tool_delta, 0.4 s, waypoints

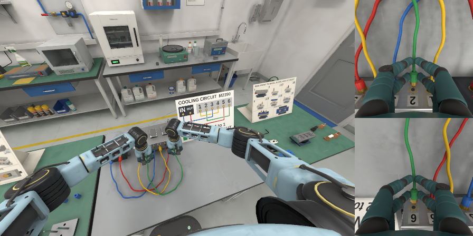R -16 658 363, 0 100 0, -96 0 -29, 1, tips 19 -8 132, 19 9 131, -19 13 130, -19 -13 130. L -178 659 313, 0 100 0, -96 0 -27, 0, tips 19 8 132, 19 -8 132, -19 -13 131, -19 13 131. Base. Camera 715, 0 72 70, 100 0 0

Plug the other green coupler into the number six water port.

R485499500500500498499t500528481i500462471m500464475r500537475 L500500500500500500499t500472482i500540470m500538474r500462473 B500500500
